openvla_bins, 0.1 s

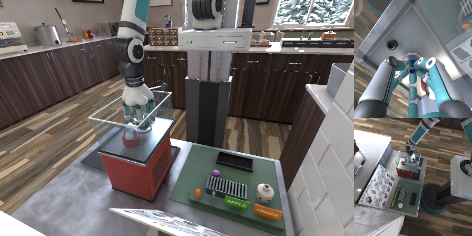R -129 13 622, 5 83 55, -44 51 -74, 16, tips 0 -17 145, 16 -5 144, 9 12 144, -9 12 144, -16 -6 144. Base. Camera 576, -4 -85 -53

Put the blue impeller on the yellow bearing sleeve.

128 130 129 128 128 128 2 128 128 128 128 128 128 128 128 128 128 128 128 128 128 128 128 128 128
